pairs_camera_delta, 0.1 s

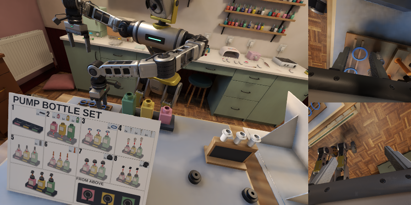R -410 -309 774, -11 78 62, -88 -36 30, 110. L -268 18 724, -11 78 62, -15 60 -79, 46. Base. Camera 533, 11 -78 -62

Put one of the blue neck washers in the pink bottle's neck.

R: position x=+0 y=+0 z=+0 | L: position x=+0 y=+0 z=+0 grip=-13 | base forward=+0 left=+0 turn_left=+0.0
